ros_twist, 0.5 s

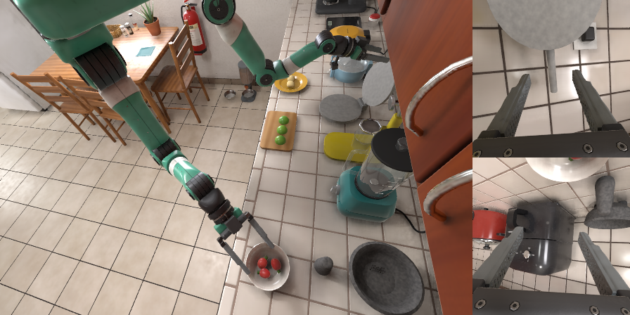R 535 -200 188, 84 0 -54, 0 100 0, 80. L 370 647 277, 59 73 -35, -78 63 0, 60. Base. Camera 639 -251 823, -50 29 -82, 66 73 -14

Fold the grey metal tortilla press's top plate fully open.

right_twist: {linear: {x: 0.000, y: 0.000, z: 0.000}, angular: {x: 0.00, y: 0.00, z: 0.00}}
right_gripper: {position: 0.080}
left_twist: {linear: {x: -0.073, y: -0.087, z: -0.047}, angular: {x: -0.02, y: 0.00, z: 0.00}}
left_gripper: {position: 0.080}
cmd_vel: {linear: {x: 0.000, y: 0.000}, angular: {z: 0.000}}
